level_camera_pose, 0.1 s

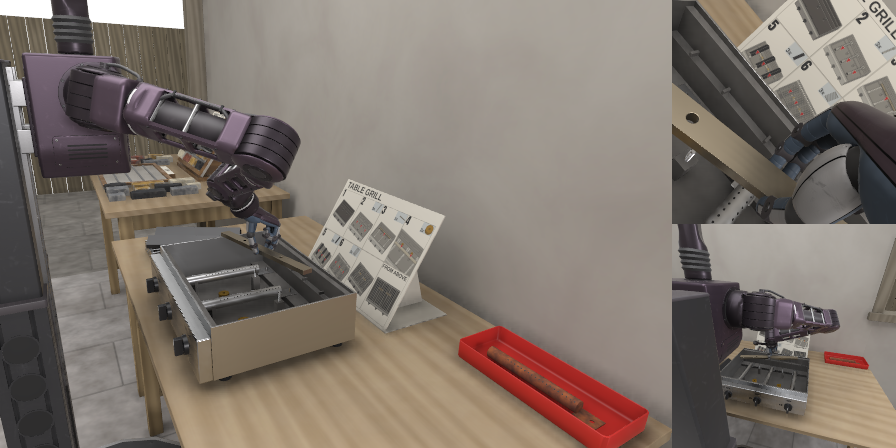R -162 395 1027, -1 100 0, 73 0 68, 19, tips 12 22 104, 19 54 105, 5 54 105, -8 36 47, -18 35 42. Base. Camera 537, 1 31 95, 100 -3 0
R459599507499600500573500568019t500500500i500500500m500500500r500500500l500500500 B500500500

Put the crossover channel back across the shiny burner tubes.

R461600505500600500583500556004t502521493i499489497m500489495r500499500
